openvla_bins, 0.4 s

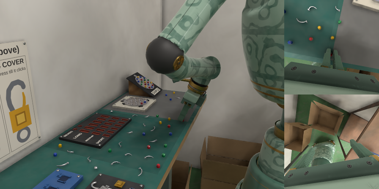R 648 -170 1250, 1 95 31, 97 -8 21, 110. L 150 85 929, -34 84 43, 39 -29 87, 8. Base. Camera 392, -1 -95 -31

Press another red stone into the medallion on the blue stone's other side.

128 128 128 128 128 128 255 117 102 136 128 128 128 0 128 128 128
